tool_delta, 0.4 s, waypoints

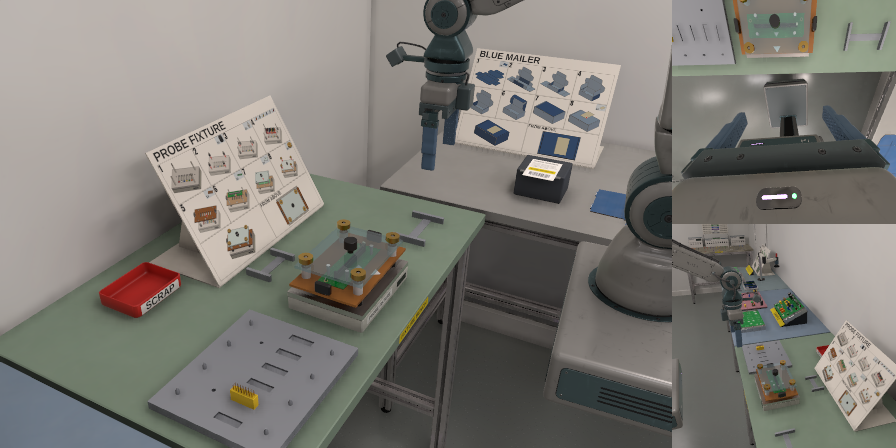R 173 394 970, 0 100 0, 42 0 91, 110. Base. Camera 725, 0 48 88, 100 0 0

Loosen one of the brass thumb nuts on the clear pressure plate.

R500501500 B593506580
